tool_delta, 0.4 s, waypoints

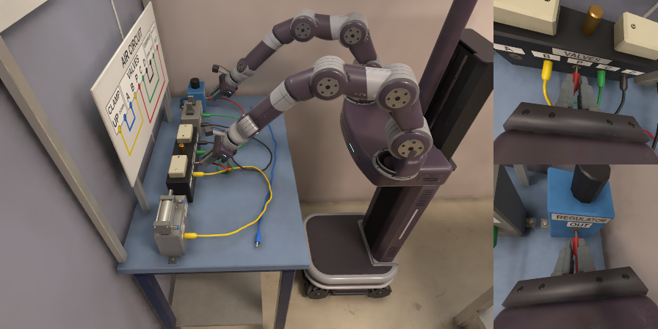R -162 726 1186, -67 71 21, -9 -37 93, 14. L -156 723 766, -69 72 9, 3 -9 100, 14. Base. Camera 787, -1 70 72, 100 2 0

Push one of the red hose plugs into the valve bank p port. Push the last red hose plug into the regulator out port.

R506501504500501500486 L503500504500500500486 B500500500
